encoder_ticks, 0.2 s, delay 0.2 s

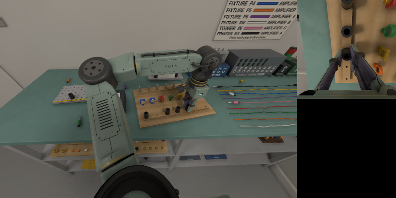R joints -15 108 78 113 -112 -93 -8, 534 -303 46, 0 0 -100, 100 -4 0, 19. Torso joints 569. Base. Camera 235 -20 452, 69 -18 -70, -25 -97 0
1873,3282,2939,3329,779,988,1962,19,569,0,0,2048

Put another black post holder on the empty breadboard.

1845,3322,2880,3293,723,941,2001,0,569,0,0,2048
